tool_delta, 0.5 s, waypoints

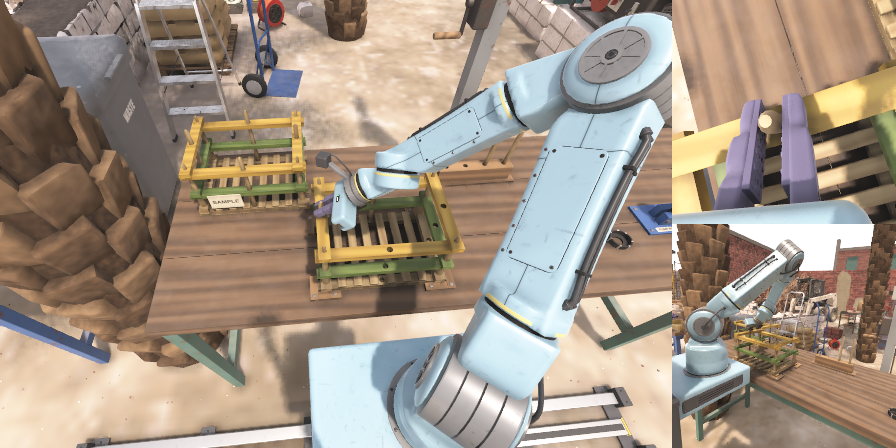R -33 556 444, -76 64 6, 7 -1 100, 11. Base. Head -6 54. Camera 756, 0 81 58, 100 0 0

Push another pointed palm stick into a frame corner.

R511504491500500500523 B500500500
